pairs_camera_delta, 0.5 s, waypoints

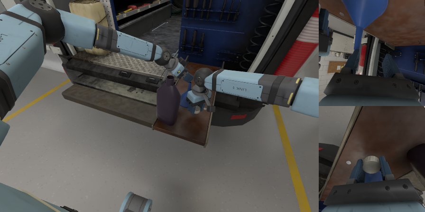R 175 12 662, 0 72 69, -91 29 -30, 38. L 141 -158 699, 75 34 57, -23 -68 70, 60. Camera 517, 0 -72 -69

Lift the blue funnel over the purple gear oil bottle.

R: position x=+3 y=+10 z=-3 grip=-10 | L: position x=+1 y=-2 z=-6 rotation rx=+0.1 ry=+0.1 rz=+0.3
